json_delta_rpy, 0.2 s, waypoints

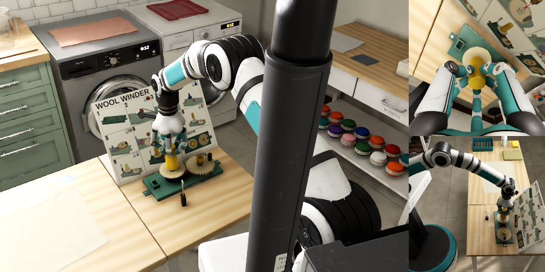R 708 160 149, 0 0 -100, 2 -100 0, 29, tips 0 -22 146, 21 -7 147, 13 18 146, -14 19 146, -22 -7 147. Base. Camera -314 341 960, 77 -23 -59, -28 -96 0

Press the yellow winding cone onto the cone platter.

{"arm": {"position": {"x": -0.1, "y": -0.2, "z": -5.0}, "grip": 0.09, "thumb": {"thumb_x": 0.0, "thumb_y": 11.7, "thumb_z": -6.2}, "index": {"index_x": -19.1, "index_y": 6.4, "index_z": -10.6}, "middle": {"middle_x": -10.4, "middle_y": -14.4, "middle_z": -9.3}, "ring": {"ring_x": 10.6, "ring_y": -15.5, "ring_z": -9.5}, "little": {"little_x": 19.1, "little_y": 5.6, "little_z": -10.4}}}
